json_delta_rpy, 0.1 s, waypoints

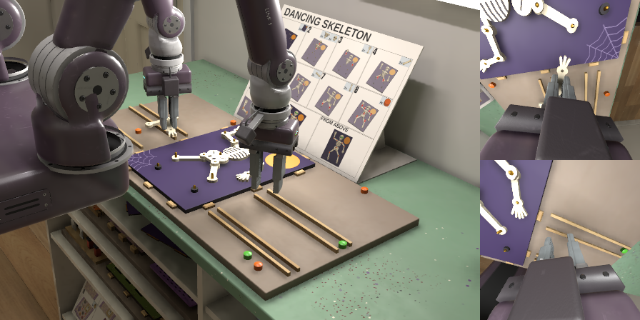R 400 -182 65, 1 1 -100, 56 -83 0, 30. L 387 142 70, 0 1 -100, -94 34 1, 11. Base. Camera -231 -925 610, 54 71 -46, 80 -60 2

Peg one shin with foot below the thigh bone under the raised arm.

{"right": {"position": {"x": -43.4, "y": -65.6, "z": -1.7}, "rotation": {"roll": -0.6, "pitch": 0.4, "yaw": -11.0}}, "left": {"position": {"x": -21.5, "y": -43.2, "z": 0.4}, "rotation": {"roll": -0.6, "pitch": 0.4, "yaw": -22.9}, "grip": 0.00}, "base": {"forward": -0.2, "left": 0.2, "turn_left": 0.0}}
